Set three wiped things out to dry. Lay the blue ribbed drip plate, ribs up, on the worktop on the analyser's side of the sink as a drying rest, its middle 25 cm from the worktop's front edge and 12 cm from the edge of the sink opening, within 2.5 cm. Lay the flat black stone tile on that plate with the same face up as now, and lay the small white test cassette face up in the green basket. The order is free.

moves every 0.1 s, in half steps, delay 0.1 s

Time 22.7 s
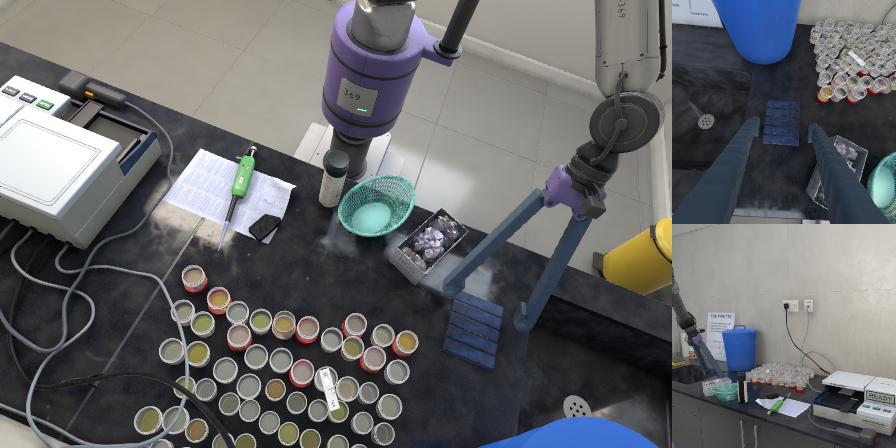C560 R607691318485591461407500537128e591538446

R413438450494486501460
R396464442494484501460
R392478440491482501460
R389484439489480502472
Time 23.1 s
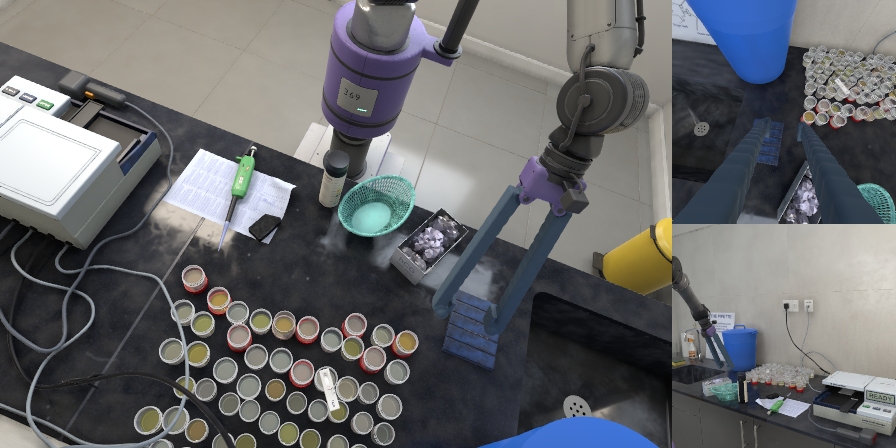C560 R589683308489590457404502527057e581536447

R389486442489480505500
R392490442490482504500
R392492442490482504500
R394502443489482502500
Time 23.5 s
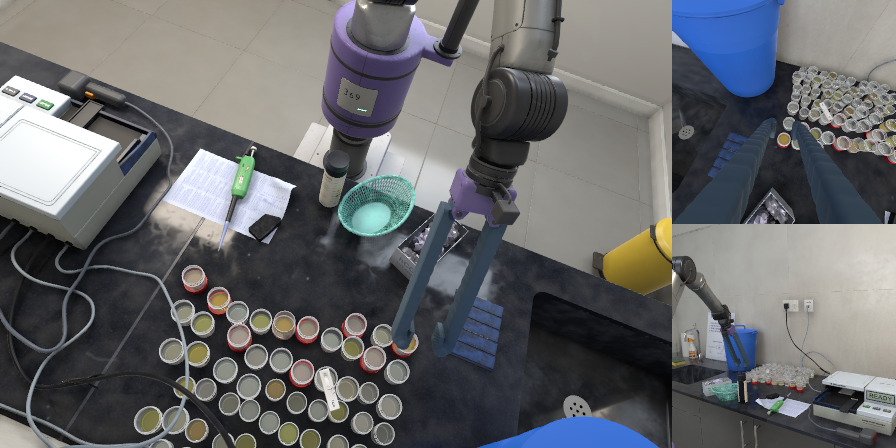C560 R562680293496586450401502511042e563537442

R404512447489482502500
R412518453490484504500
R422524457490488504500
R429530461492488502500
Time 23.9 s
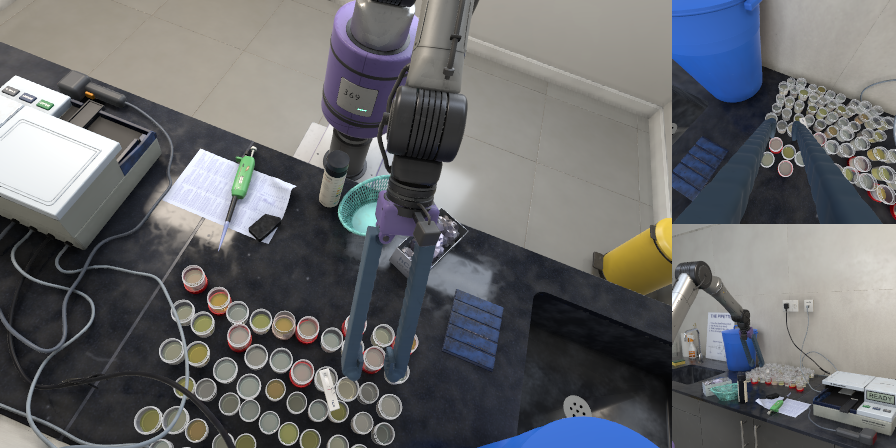C560 R542685282502583445400502499042e550544435

R433534464492488502500
R446528470492492502500
R465518482494496501500
R483504492497498502500
